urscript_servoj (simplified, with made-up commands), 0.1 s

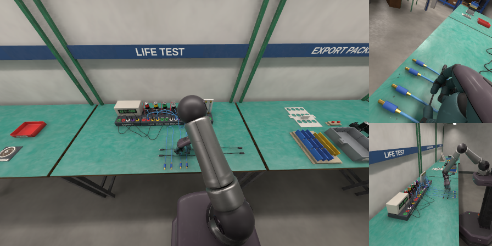R joints -24 56 -27 100 -110 -75 45, 416 155 39, -30 9 -95, -6 99 12, 11, tips 17 28 107, 18 66 108, 6 43 74, -10 40 66, -21 39 60. Torso joints 701. Base. Camera 22 152 785, 67 -2 -74, -3 -100 0
servoj([-0.4117, 0.9851, -0.4628, 1.7489, -1.9161, -1.3083, 0.7790])
rq_move(225)
set_thumb([0.017, 0.028, 0.107])
set_index([0.018, 0.066, 0.108])
set_middle([0.006, 0.043, 0.074])
set_ring([-0.010, 0.040, 0.066])
set_little([-0.021, 0.039, 0.060])
set_torso([0.701])
set_base([0.000, 0.000, 0.0000])

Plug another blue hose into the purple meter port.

servoj([-0.4137, 0.9872, -0.5012, 1.7520, -2.0312, -1.3415, 0.9333])
set_little([-0.021, 0.040, 0.059])
set_base([0.000, 0.000, 0.0001])
